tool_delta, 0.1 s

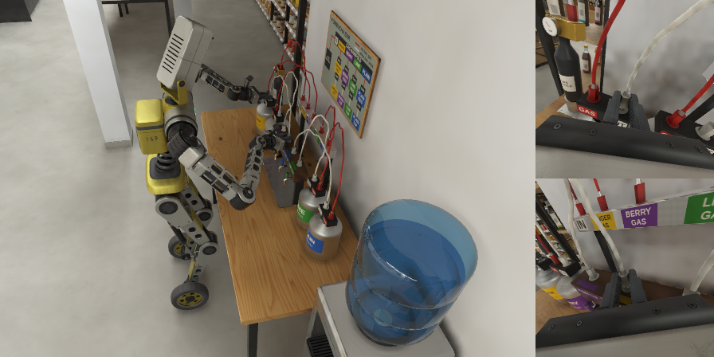R 136 1083 1498, 68 27 68, 71 0 -71, 16. L 49 1074 1851, 87 27 41, 43 0 -90, 16. Base. Camera 1321, 3 67 74, 100 -4 0

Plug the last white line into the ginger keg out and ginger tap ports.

R489501504500497501484 L489500503500497500484 B500500500
